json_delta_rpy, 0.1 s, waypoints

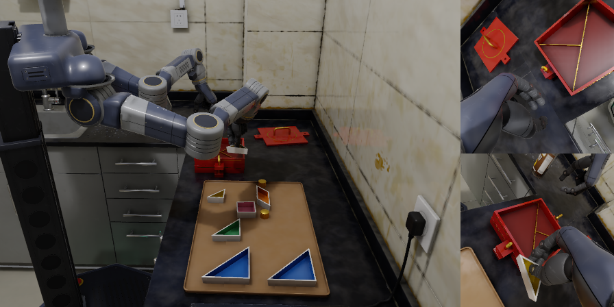R 536 -114 121, 0 -9 -100, -3 100 -9, 0, tips 15 41 124, 24 53 126, 7 54 125, -10 43 56, -22 42 51. L 515 179 132, -34 16 -93, -84 40 38, 18, tips 15 -31 124, 23 -64 126, 6 -64 125, -10 -40 66, -21 -39 60. Base. Camera 26 -1188 684, 37 81 -45, 91 -41 0

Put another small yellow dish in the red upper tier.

{"right": {"position": {"x": -2.9, "y": 29.3, "z": -7.2}, "rotation": {"roll": 0.1, "pitch": 0.1, "yaw": 8.3}, "thumb": {"thumb_x": 2.2, "thumb_y": 16.3, "thumb_z": -6.2}, "index": {"index_x": -1.8, "index_y": -7.6, "index_z": -2.9}, "middle": {"middle_x": -1.0, "middle_y": -6.6, "middle_z": -3.3}, "ring": {"ring_x": -0.1, "ring_y": -0.7, "ring_z": 0.3}, "little": {"little_x": 0.5, "little_y": -0.4, "little_z": 0.3}}, "left": {"position": {"x": -0.2, "y": -0.2, "z": 0.0}, "thumb": {"thumb_x": 0.1, "thumb_y": -0.2, "thumb_z": 0.1}, "index": {"index_x": 0.0, "index_y": -0.4, "index_z": 0.0}, "middle": {"middle_x": 0.0, "middle_y": -0.2, "middle_z": 0.0}, "ring": {"ring_x": 0.0, "ring_y": -0.1, "ring_z": -1.0}, "little": {"little_x": 0.2, "little_y": 0.1, "little_z": 0.1}}, "base": {"forward": -0.3, "left": 0.2, "turn_left": 0.0}}
